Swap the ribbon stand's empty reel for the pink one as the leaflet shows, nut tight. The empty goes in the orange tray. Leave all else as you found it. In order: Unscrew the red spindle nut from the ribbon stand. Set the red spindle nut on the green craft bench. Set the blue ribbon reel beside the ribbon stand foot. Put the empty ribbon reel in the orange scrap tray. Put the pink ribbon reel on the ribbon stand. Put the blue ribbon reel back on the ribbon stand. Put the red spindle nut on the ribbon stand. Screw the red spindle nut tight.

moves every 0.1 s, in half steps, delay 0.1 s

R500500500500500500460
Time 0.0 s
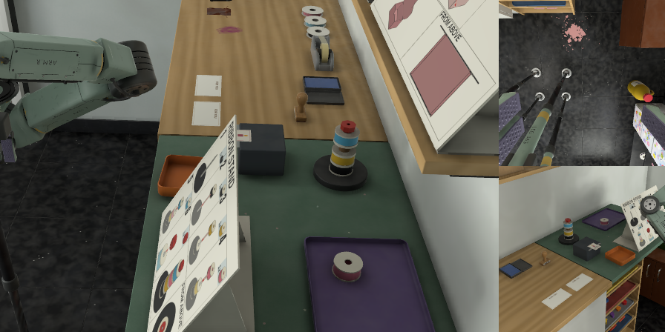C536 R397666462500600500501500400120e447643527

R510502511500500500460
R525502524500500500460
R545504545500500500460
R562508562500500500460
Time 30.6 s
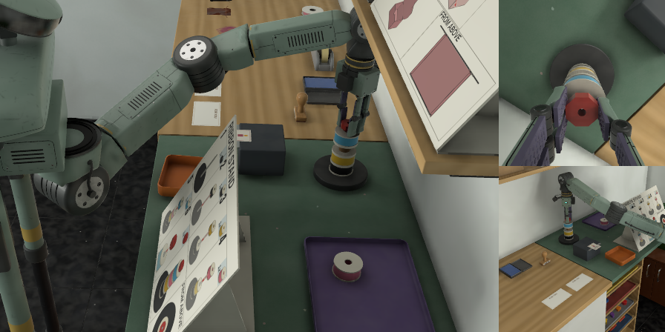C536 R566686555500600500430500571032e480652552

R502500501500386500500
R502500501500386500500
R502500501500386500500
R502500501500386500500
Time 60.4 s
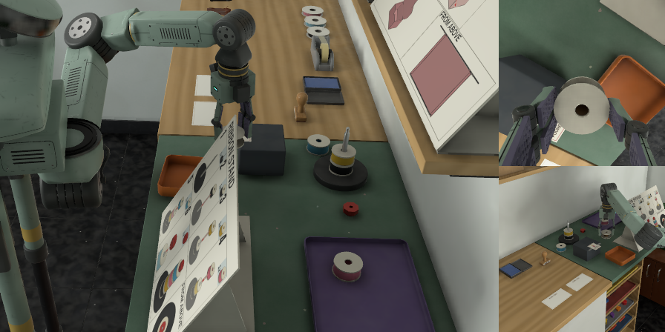C536 R496689545501600501414502448056e417652578

R408542486499508502500
R426554489499508502500e425534497
R446560494497508501500e434514486
R467554494497510501500e457510490
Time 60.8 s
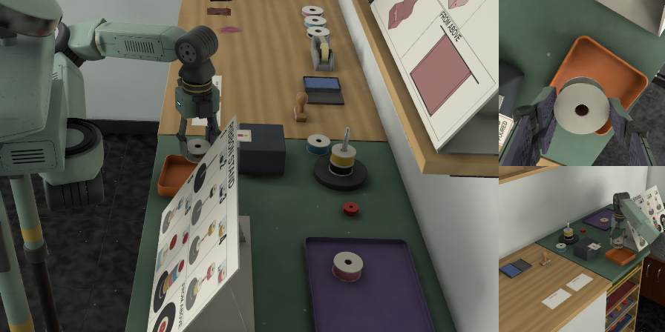C536 R479699543501600501411501454056e399658577

R484536497499508502500
R496518498499504502500
R500506500
hold
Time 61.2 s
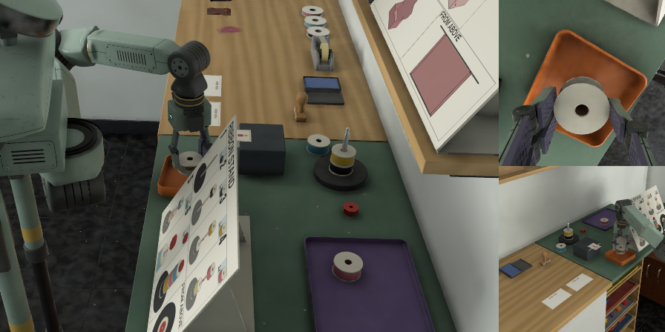C536 R476706542500600500409500458056e393660576

hold
R500514500
R499526502
R499534502
R499536502
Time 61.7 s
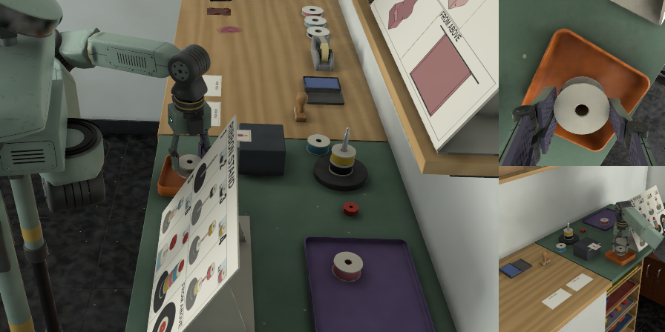C536 R475709542500600500409500458056e393661577

R497530501
R499520502
R500508500
R500502500
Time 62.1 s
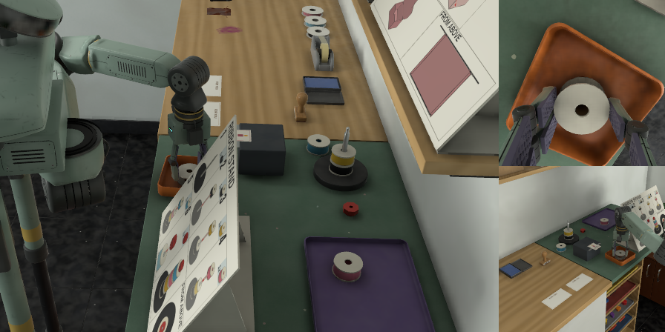C536 R475715543500600500409500458056e392664577

hold
hold
R500500500500500500510
hold
hold
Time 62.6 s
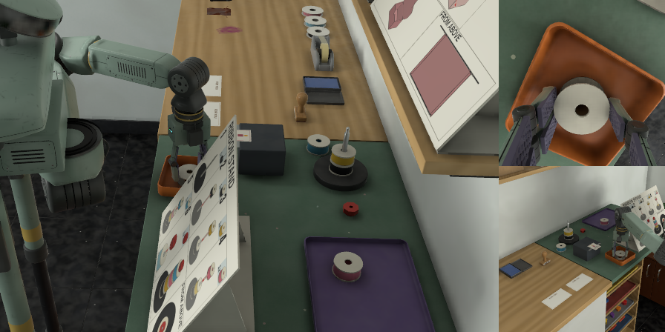C536 R475716543500600500409500458057e392664577

hold
hold
hold
R500490500
R500472500
